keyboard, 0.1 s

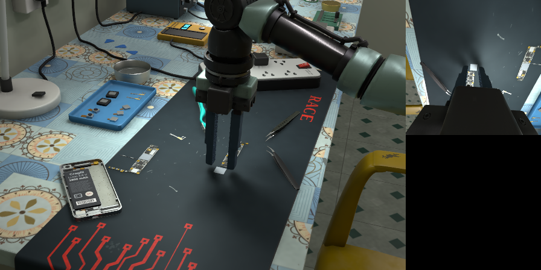R 49 441 692, 0 100 0, -94 0 34, 23. Camera 467, 2 50 87, 100 -5 0

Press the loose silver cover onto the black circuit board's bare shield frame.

-
